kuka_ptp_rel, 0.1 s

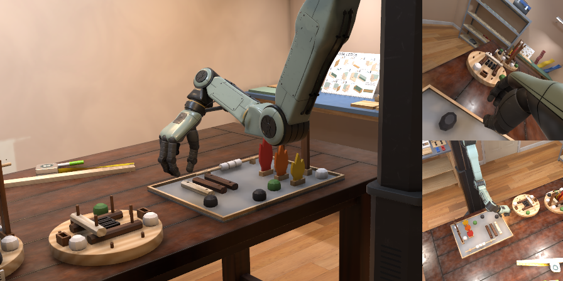R joints 11 22 86 39 -107 -83, 587 24 1022, 0 1 -100, 12 99 1, 31, tips 19 31 148, 31 81 150, 9 81 150, -14 48 80. Torso joints 832. Base. Camera -618 1059 1504, 70 -67 -25, -70 -71 -5

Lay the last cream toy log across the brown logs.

PTP_REL {A1 2.09, A2 0.46, A3 -2.20, A4 -0.28, A5 0.09, A6 -2.79}
GRIP(30.7)
